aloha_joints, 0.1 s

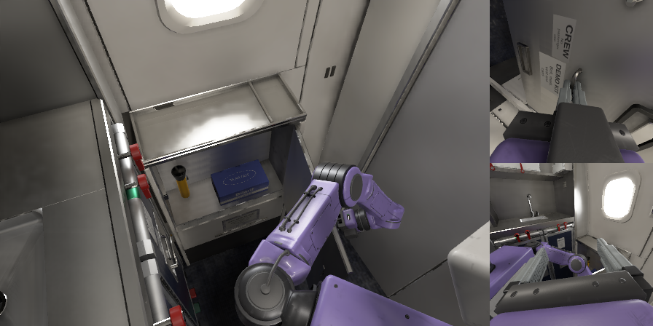R joints 154 53 55 113 45 -60 108, 364 -22 731, -18 98 -7, 97 19 15, 94. L joints 90 -8 31 67 75 123 49, 411 184 151, -37 80 -48, -28 39 87, 8. Torso joints 564. Camera -65 223 1131, 52 23 -83, 41 -91 0
[1.576, -0.141, 0.536, 1.177, 1.313, 2.139, 0.851, 0.08, 2.684, 0.933, 0.955, 1.971, 0.786, -1.046, 1.888, 1.00, 0.564]

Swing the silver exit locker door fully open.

[1.575, -0.140, 0.536, 1.172, 1.316, 2.142, 0.850, 0.19, 2.683, 0.932, 0.956, 1.969, 0.786, -1.047, 1.887, 1.00, 0.564]
